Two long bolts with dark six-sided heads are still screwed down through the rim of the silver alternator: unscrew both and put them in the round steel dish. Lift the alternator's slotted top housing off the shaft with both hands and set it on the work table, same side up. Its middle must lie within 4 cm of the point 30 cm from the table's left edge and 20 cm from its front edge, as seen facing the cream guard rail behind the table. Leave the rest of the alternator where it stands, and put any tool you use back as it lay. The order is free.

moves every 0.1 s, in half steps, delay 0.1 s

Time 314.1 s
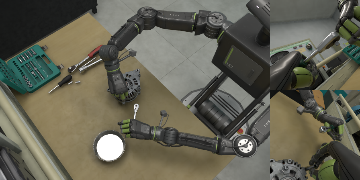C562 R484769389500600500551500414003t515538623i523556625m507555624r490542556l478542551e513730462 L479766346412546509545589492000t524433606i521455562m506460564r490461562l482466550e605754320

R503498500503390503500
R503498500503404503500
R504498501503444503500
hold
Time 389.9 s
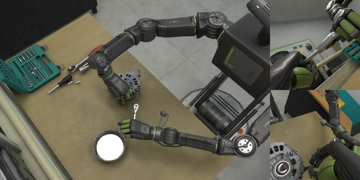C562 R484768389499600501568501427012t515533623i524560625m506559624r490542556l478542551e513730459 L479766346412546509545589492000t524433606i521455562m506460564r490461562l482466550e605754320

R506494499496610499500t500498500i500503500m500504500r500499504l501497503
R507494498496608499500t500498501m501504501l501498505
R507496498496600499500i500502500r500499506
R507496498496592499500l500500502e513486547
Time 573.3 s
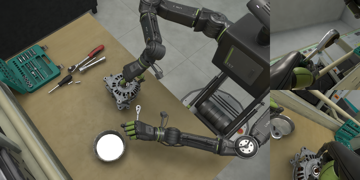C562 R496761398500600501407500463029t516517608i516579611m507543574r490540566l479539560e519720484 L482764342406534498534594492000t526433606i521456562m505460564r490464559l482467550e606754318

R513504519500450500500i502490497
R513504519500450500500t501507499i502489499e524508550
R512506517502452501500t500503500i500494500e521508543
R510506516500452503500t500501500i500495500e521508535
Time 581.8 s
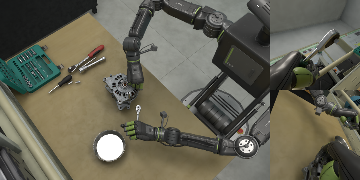C562 R504782408500600500516500401001t518534606i520557608m506543571r490540563l479540557e527729500 L482764342406534498534594492000t526433606i521456562m505460564r490464559l482467550e606754319

Rt501517490i502483489m500500497r500500497l500500498
Rt501518489m500500497r500500497l500500498
Ri503483488m500500497l500500498
Rm500500497r500501497l500501498
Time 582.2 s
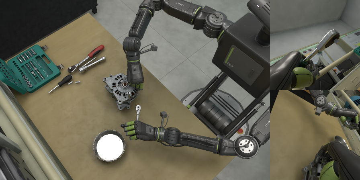C562 R504782408500600500515500401001t518534606i519557608m506543567r490540559l479540554e527729500 L482764342406534498534594492000t526433606i521456562m505460564r490464559l482467550e606754319

Rm500500497l500501498
hold
Rt501510495i501491495m500500499
Rt501500500i500499500m500500502r500499501l500499501
Rt500498500i500502500m500500502
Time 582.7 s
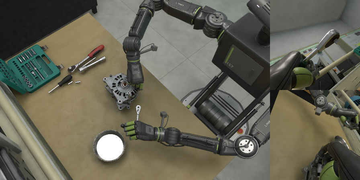C562 R504782408500600500516500401001t518534607i519557608m506543564r490541558l478540552e527729500 L482764342406534498534594492000t526433606i521456562m505460564r490464559l482467550e606754319

Rt500497501i500503500
Rt500497500i500503500
hold
R503496500
R503494503
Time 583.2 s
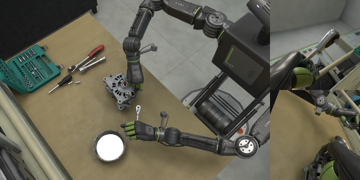C562 R504782408500600500516500401006t518530607i519560608m506543566r490540558l478540553e527729500 L482764342406534498534594492000t526433606i521456562m505460564r490464559l482467550e606754319

R503492503
Rt500502500i500501500m500500502r500500502l501500502
Ri499501500m500500505r500500503l501500504
Rt499502500m500500506r500499503
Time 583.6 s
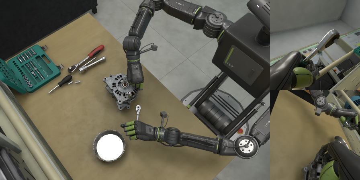C562 R504781409500600500516500401006t518531607i519561608m506543567r490540560l479540554e527729500 L482764342406534498534594492000t526433606i521456562m505460564r490464559l482467550e606754319

Rm500500505r500500502l500500504
Rt499505500i500495500m500500504r500501505
hold
Ri501494500l500500501
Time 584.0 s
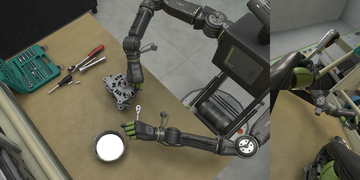C562 R504781409500600500516500401002t517534607i518559609m506543573r490540564l479539559e527729500 L482764342406534498534594492000t526433606i521456562m505460564r490464559l482467550e606754319

Rt501501498i501497498
Rt501508494i502490493m500501498r500500498l500500499
Rt502515490i503485489m500500497r500500497l501500497
Rt501512494i502488493m500500497
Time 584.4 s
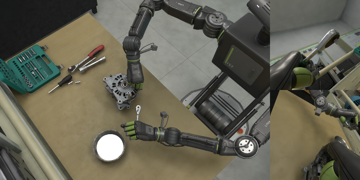C562 R504781408500600500516500401000t518538604i519554606m506543572r490540564l479540558e527729500 L482764341406534498534594492000t526433606i521456562m505460564r490464559l482467550e606754319

Rt501506498i501494498m500500497r500500497l501501497
Rt501502499i499497499m500500497r500500497
Rt500504498i497496498m500500497l500500498
Rt501504499i500496499r499501498l500500498
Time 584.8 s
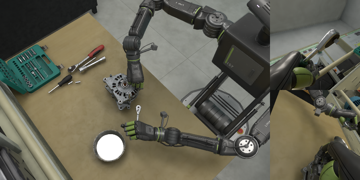C562 R504780408500600500516500401000t517538605i519553606m506543568r491540561l479540555e527729500 L482764342406534498534594492000t526433606i521456562m505460564r490464559l482467550e606754319

Rt501502500i500498500l500500499
Rm500500501r500501501l500500501
Rm500500502
Rr500500502l500499502
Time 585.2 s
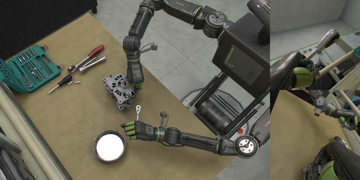C562 R504780408500600500516500401000t517538605i519553606m506543568r490541561l479540555e527729500 L482764342406534498534594492000t526433606i521456562m505460564r490464559l482467550e606754319

R502504501502494501500
R503502500502480501500e490496490
R503502500502470501500
R503502500500464500500
